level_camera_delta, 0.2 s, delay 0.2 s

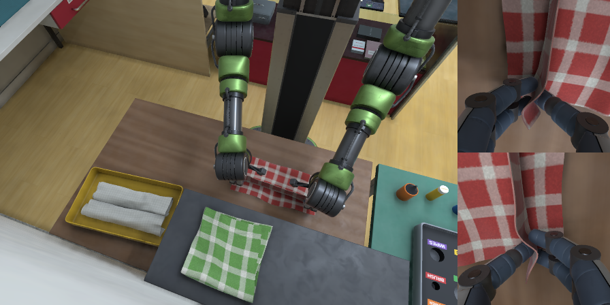R 15 866 377, 0 100 0, -34 0 -94, 0, tips 0 -7 146, 12 4 148, -12 5 148. L 245 867 292, 0 100 0, 34 0 94, 0, tips 0 6 146, 12 -4 148, -12 -6 148. Base. Camera 902, -2 88 48, 100 2 0

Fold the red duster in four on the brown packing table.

R500506499499499500500t500512494i500492495m500492495 L500504499499500500500t500489494i500508495m500509495 B500500500
